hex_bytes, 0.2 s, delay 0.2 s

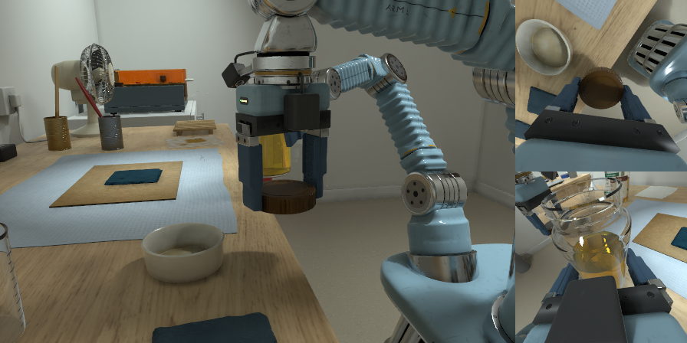R 15 118 716, -54 34 -77, -82 1 58, 86. L 27 140 442, 0 100 1, 88 0 48, 72. Camera 221, -1 25 97, 100 2 0

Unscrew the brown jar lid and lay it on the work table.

8689429447197FE85531574D7458BB80C8107E655A
